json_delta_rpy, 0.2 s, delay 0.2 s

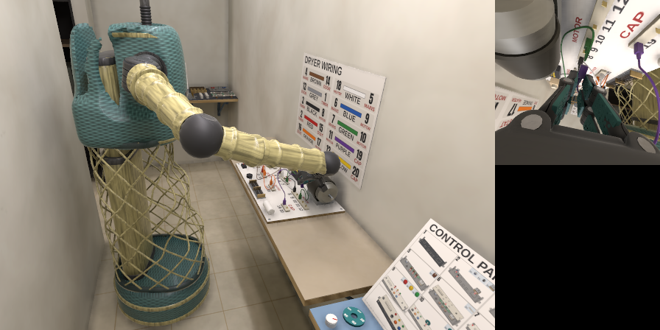R 709 -297 972, -19 73 -66, -97 -25 0, 11. Base. Camera 441 -1426 1589, 3 89 -45, 100 -2 3

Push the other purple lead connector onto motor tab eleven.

{"arm": {"position": {"x": 1.7, "y": -5.0, "z": -8.7}, "rotation": {"roll": 0.1, "pitch": 0.1, "yaw": 0.1}, "grip": 0.08}}
